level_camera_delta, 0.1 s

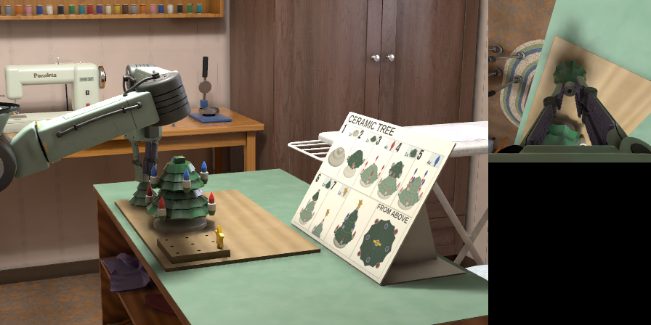R -255 443 1869, 0 100 0, 73 0 69, 20. Base. Camera 535, 0 22 98, 100 0 0

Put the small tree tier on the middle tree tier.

R502468496500496500480
